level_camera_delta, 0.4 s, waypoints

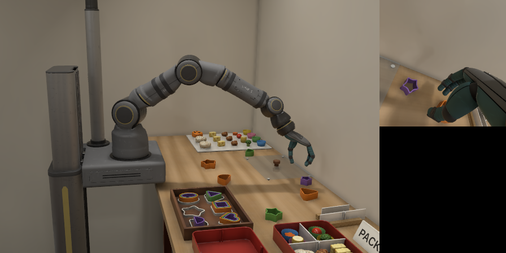R 389 448 1323, -1 100 0, 95 1 -32, 36, tips 13 15 105, 18 63 106, 3 64 106. Base. Camera 547, 0 24 97, 100 -1 0

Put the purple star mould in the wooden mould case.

R542538538500507500501t500499500i500500500m500500500 B500500500
